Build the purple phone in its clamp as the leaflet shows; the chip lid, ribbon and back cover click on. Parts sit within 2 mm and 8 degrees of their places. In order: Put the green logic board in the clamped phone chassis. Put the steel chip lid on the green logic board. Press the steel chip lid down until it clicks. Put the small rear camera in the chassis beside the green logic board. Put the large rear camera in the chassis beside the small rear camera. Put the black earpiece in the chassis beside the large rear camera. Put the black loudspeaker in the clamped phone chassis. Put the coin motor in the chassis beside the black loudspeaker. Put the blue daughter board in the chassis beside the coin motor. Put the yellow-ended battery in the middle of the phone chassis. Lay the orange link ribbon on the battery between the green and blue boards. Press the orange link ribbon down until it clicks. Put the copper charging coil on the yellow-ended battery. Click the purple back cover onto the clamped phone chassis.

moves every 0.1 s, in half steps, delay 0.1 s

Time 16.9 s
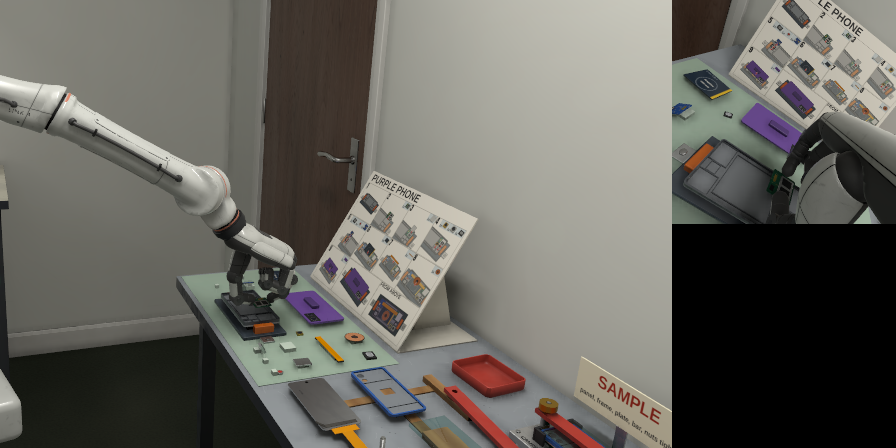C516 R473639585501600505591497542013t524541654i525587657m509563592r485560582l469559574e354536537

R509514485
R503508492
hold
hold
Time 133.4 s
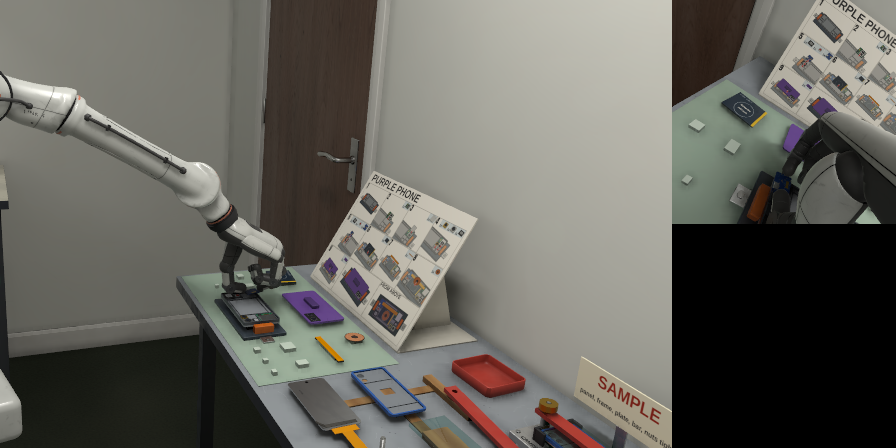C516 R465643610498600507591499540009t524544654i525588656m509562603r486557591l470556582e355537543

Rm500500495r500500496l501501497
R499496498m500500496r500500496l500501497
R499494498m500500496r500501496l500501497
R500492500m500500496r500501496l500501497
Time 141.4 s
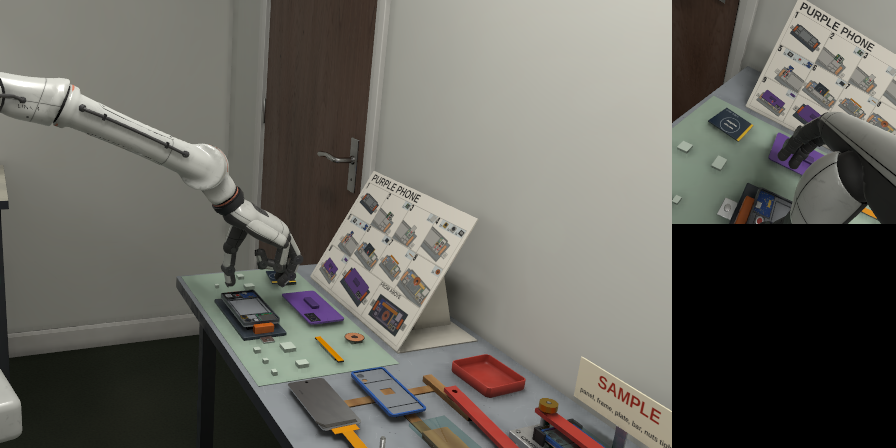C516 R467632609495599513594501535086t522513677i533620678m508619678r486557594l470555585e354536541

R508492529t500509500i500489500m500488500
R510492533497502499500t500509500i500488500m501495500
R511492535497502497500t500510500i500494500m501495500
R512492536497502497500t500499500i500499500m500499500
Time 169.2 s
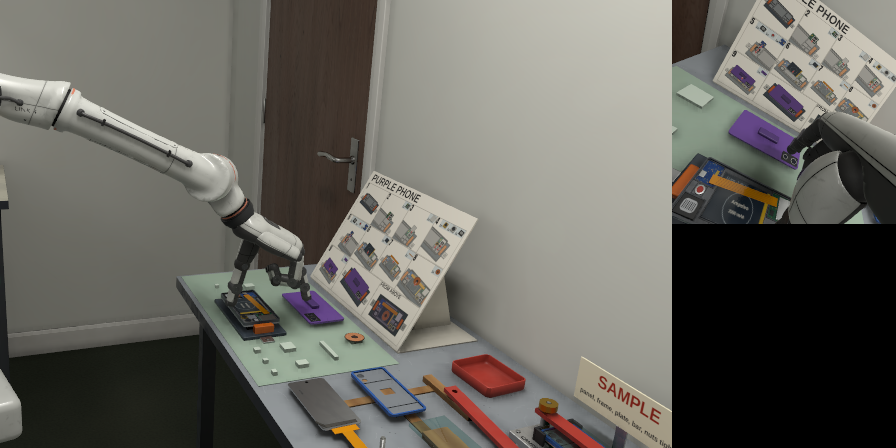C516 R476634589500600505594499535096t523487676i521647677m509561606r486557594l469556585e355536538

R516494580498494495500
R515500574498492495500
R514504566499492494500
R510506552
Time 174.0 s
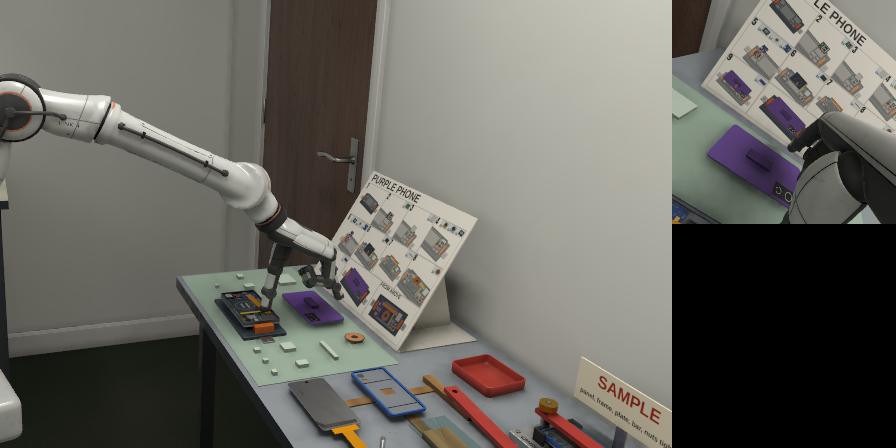C516 R493637595505600502591495542100t521484675i522649676m509561606r486557594l469556585e370542543

hold
R497492499
R495484498t500501500
R484476489
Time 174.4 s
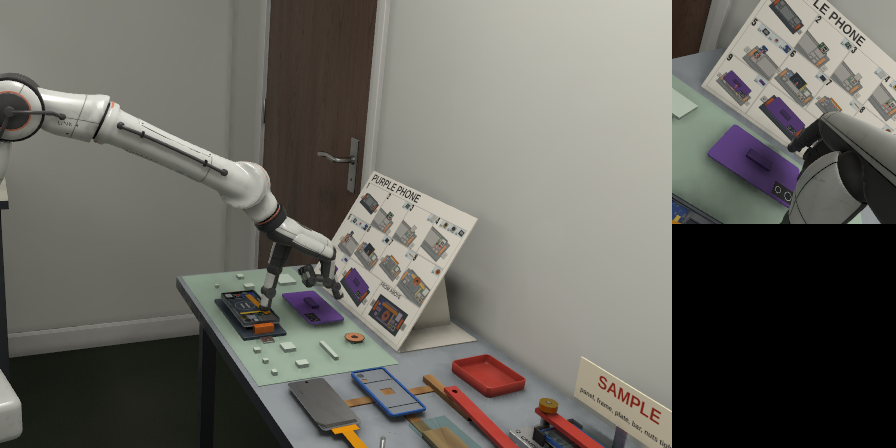C516 R493636594505600502591495542100t521484675i522649676m509561606r486557594l469556585e369542543

R473476479t500499500
R469480474t500499500
R471486478
R481492487
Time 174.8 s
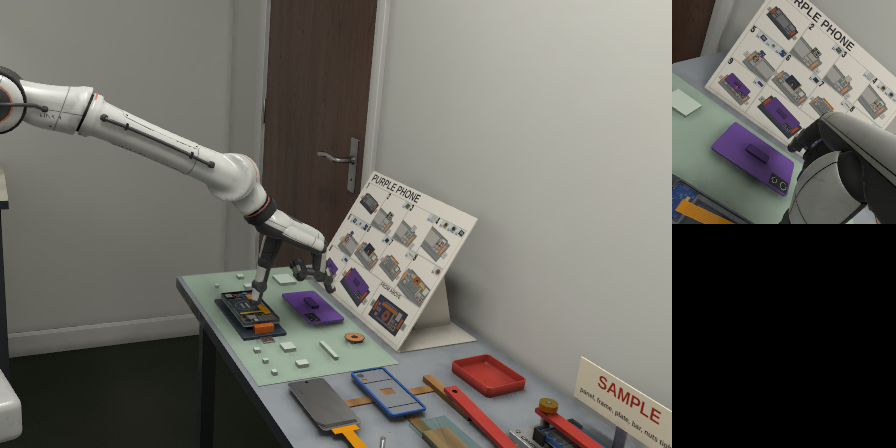C516 R487632590506600502591494542100t522484675i522649676m509561606r486557594l469556585e363539541

hold
R499500498
hold
hold
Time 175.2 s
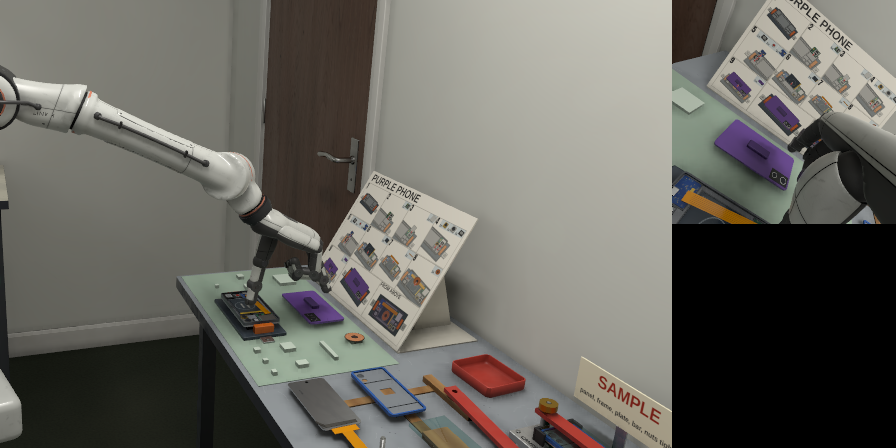C516 R486632589505600502591494542100t522484675i522649676m509561606r486557594l469556585e361538540

hold
R496494521
R492492547
R489498568500500500500
R486506578
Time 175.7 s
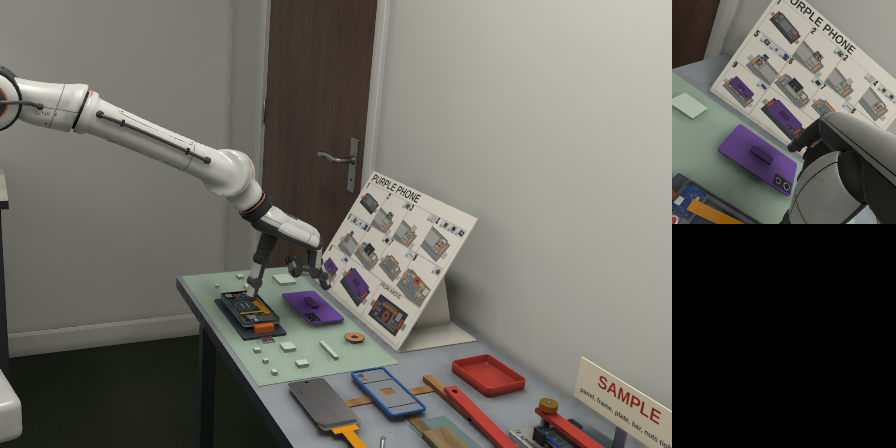C516 R485631594505600502591494542100t521484675i522649676m509561606r486557594l469556585e361539541

R488512573
R490514561
R492516541
R495512524
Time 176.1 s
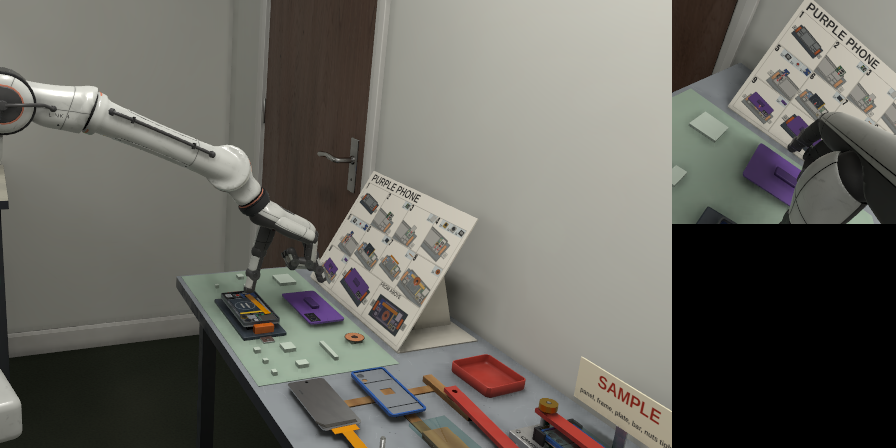C516 R483634609505600502591495542100t522484675i522649676m509561606r486557594l469556585e364540546

R498510510
R497510503
R497506499
R499504498
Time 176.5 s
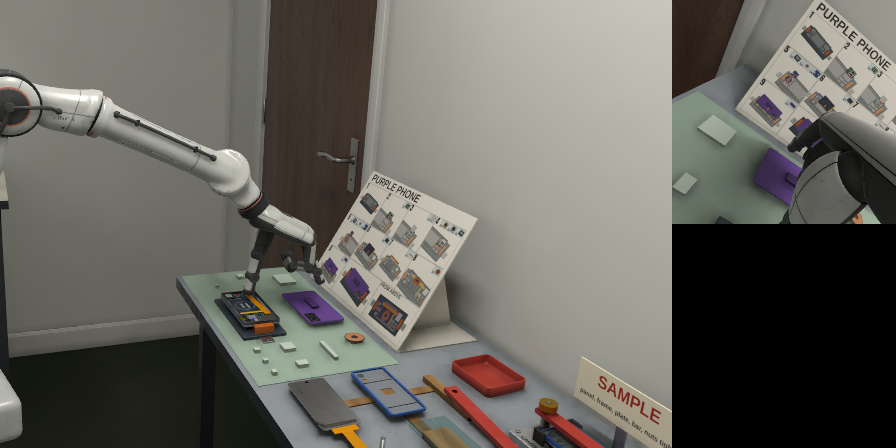C516 R483636613505600502591495542100t522484675i522649676m509561606r486557594l469556585e365541548

hold
R502500499
R503500501
R504500500
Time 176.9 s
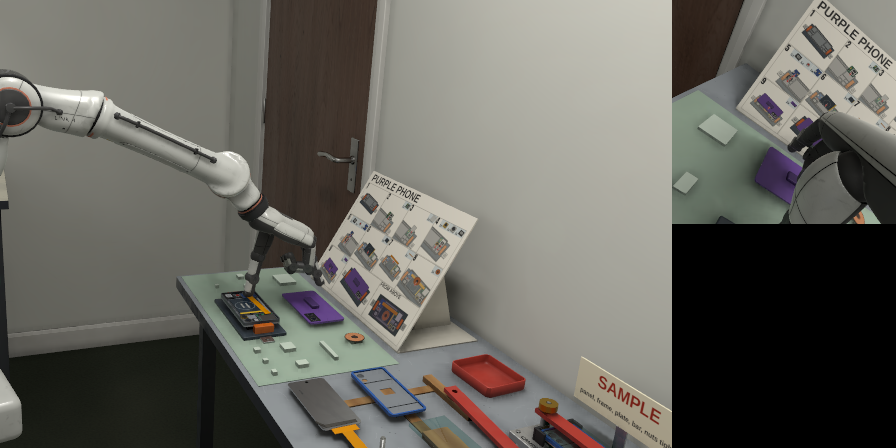C516 R483637613505600502591495542100t522484675i522649676m509561606r486557594l469556585e366541548

R504498500
R503498501t500501500
hold
Rt500501500
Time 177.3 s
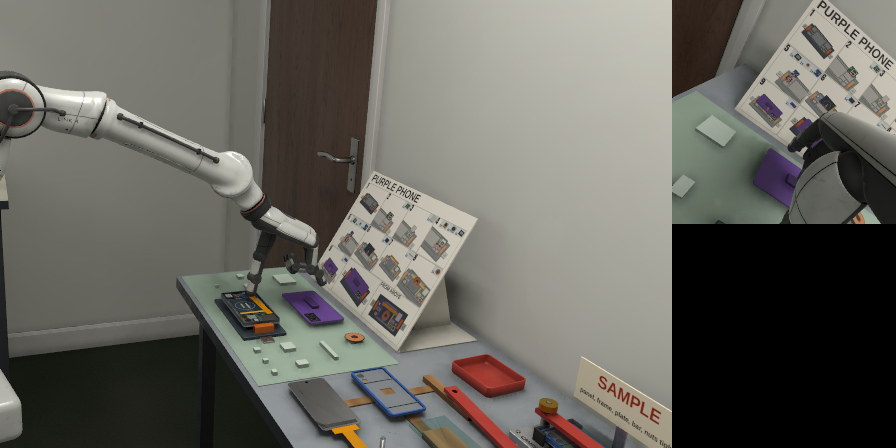C516 R484637614505600502591495542100t521484675i522649676m509561606r486557594l469556585e367542548

R499492498
R497484497t500501500
R481476487
R465474474t500499500
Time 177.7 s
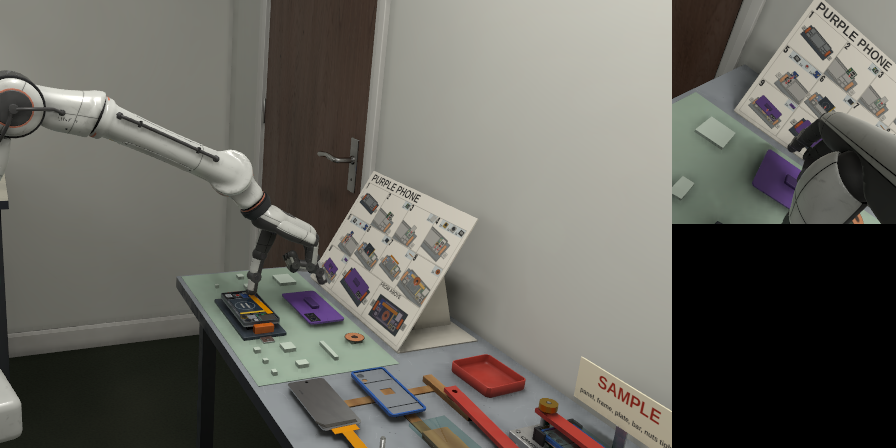C516 R484636613505600502591495542099t522485675i522649676m509561606r486557594l469556585e366541548

R458478468
R459486470
R475494483
hold
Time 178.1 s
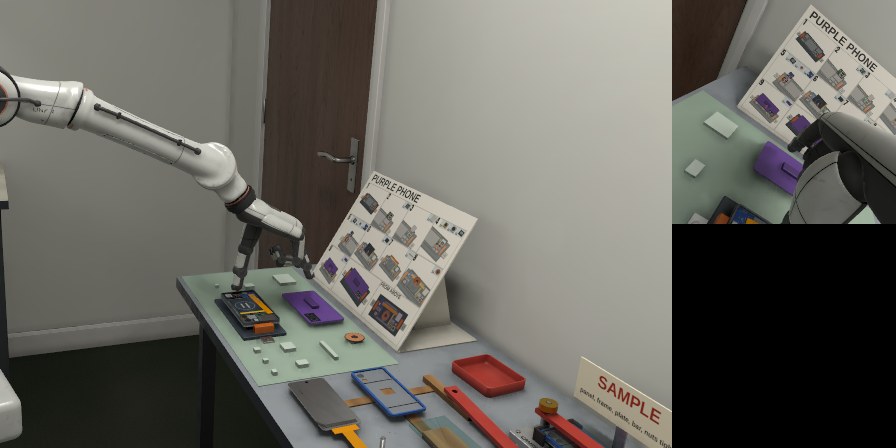C516 R476632608506600502591494542100t521484675i522649676m509561606r486557594l469556585e357537543

R499500498
R499498498
hold
hold
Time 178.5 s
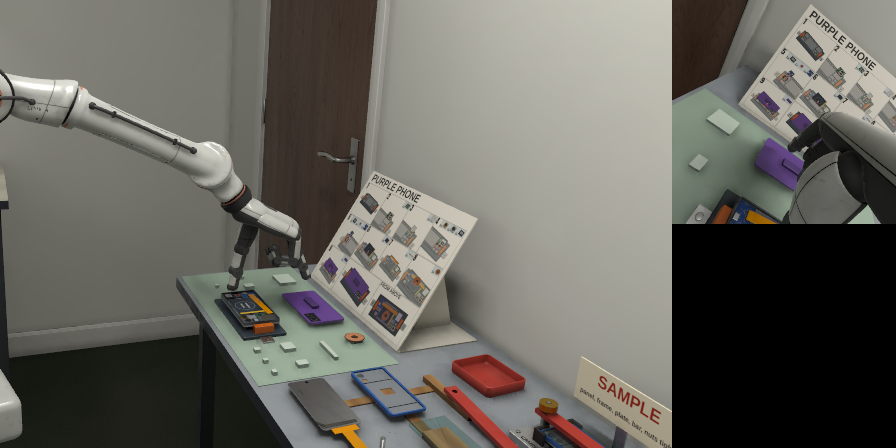C516 R475632607505600502591494542100t521484675i522649676m509561606r486557594l469556585e356537543

hold
R517494488
R537492475
R554500463
R560508458
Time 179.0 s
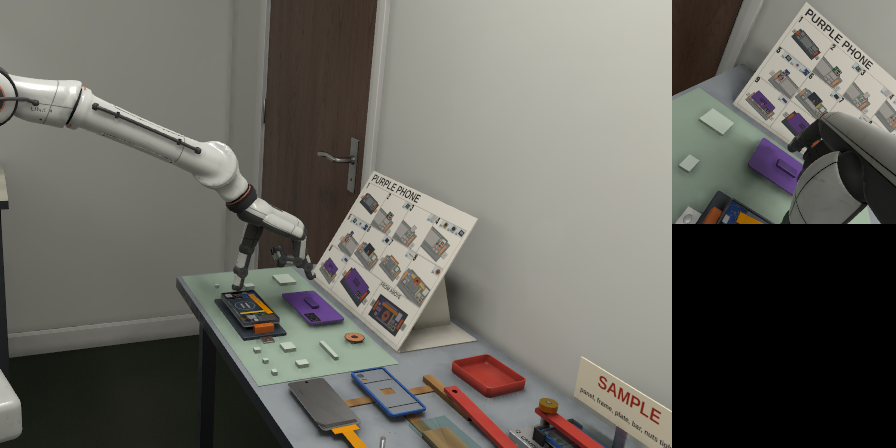C516 R479631605505600502591495542100t521484675i522649676m509561606r486557594l469556585e359538543

R558512459
R548514466
R532514477
R519512487
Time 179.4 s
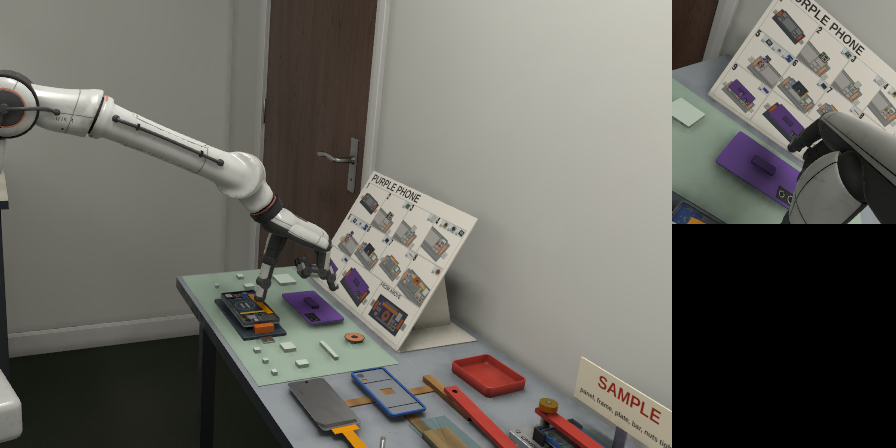C516 R491634597504600502591495542100t521484675i522649676m509561606r486557594l469556585e368541543

R508510492
R501510497
R497506499
R498504501
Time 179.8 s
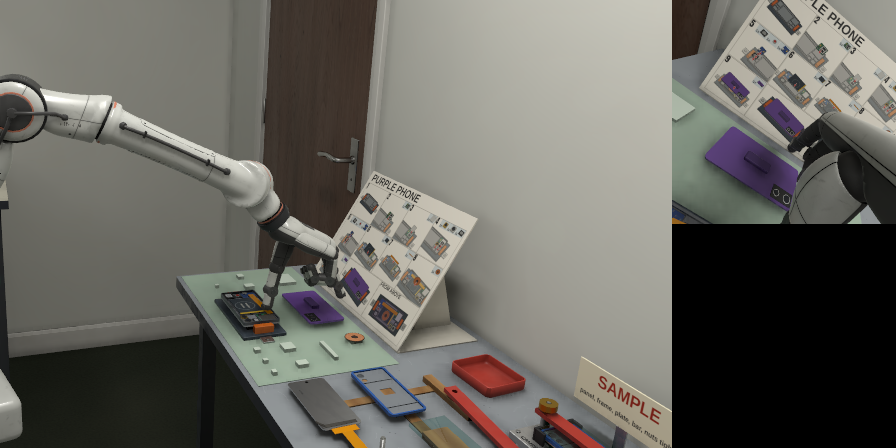C516 R494636595505600502591495542100t521484675i522649676m509561606r486557594l469556585e370542543

R497502499
R495500498
hold
R495500498t500501500
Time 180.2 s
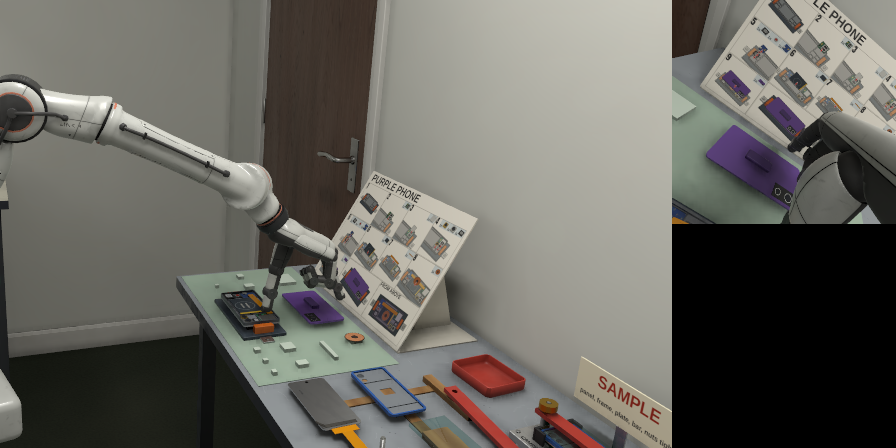C516 R494637595505600502591495542100t521484675i522649676m509561606r486557594l469556585e370542543

R495500498
R495498498
hold
hold
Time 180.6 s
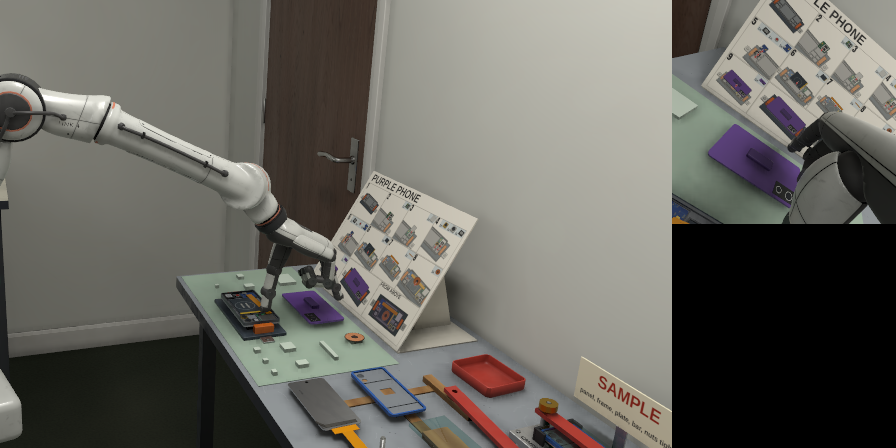C516 R493637594505600502591495542099t521485675i522649676m509561606r486557594l469556585e369542543

R499492498
R497484497
R486476489t500501500
R473474479t500500501
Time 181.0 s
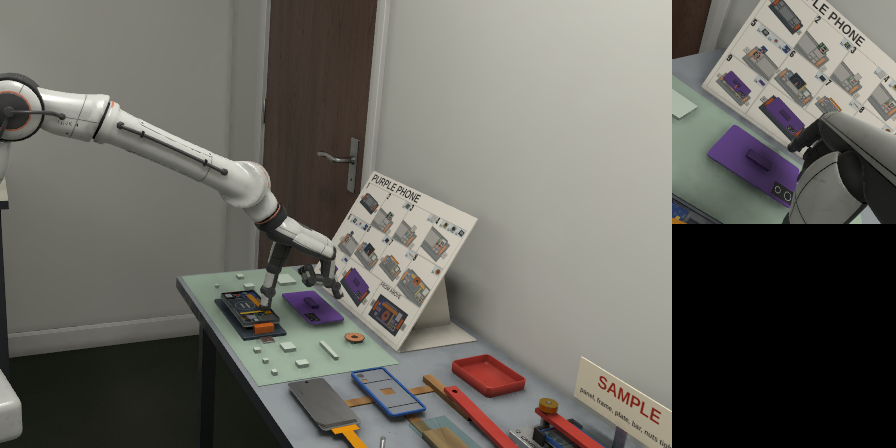C516 R493636594505600502591495542099t521485675i522649676m509561606r486557594l469556585e369542543

R467478475
R470486476t500499500
R483494486
R493496494
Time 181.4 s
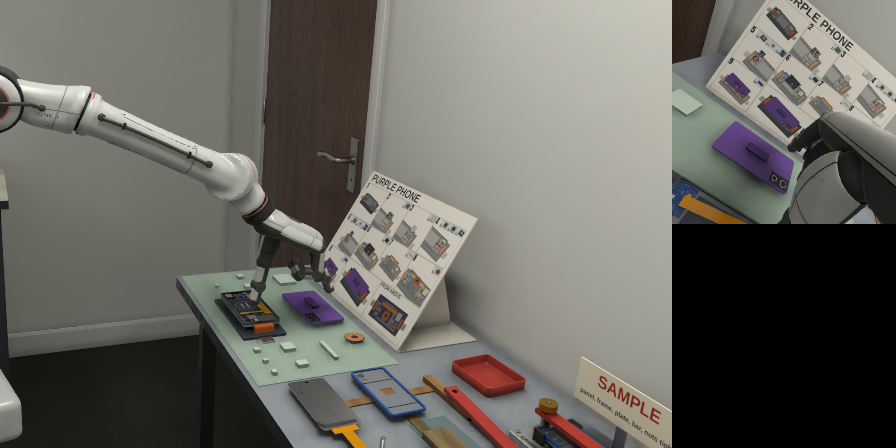C516 R487632590506600502591494542099t521484675i522649676m509561606r486557594l469556585e362538540

hold
hold
hold
R492496521
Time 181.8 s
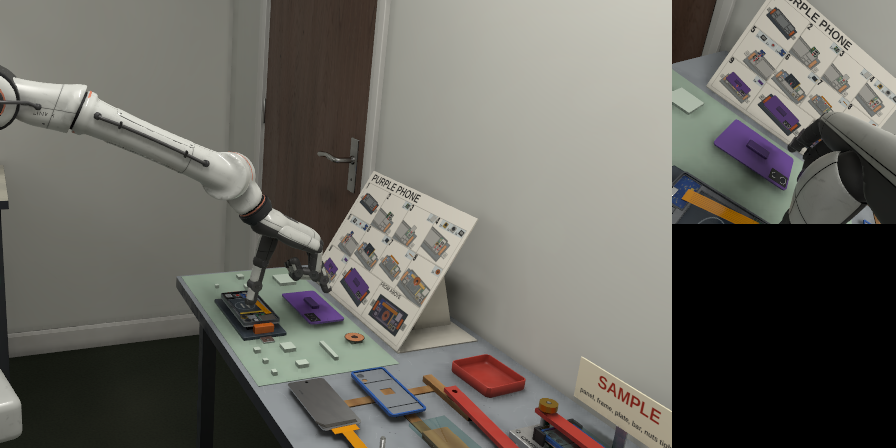C516 R486632589505600502591494542100t521484675i522649676m509561606r486557594l469556585e361538540

R483494545
R476498565
R473506577
R475514572
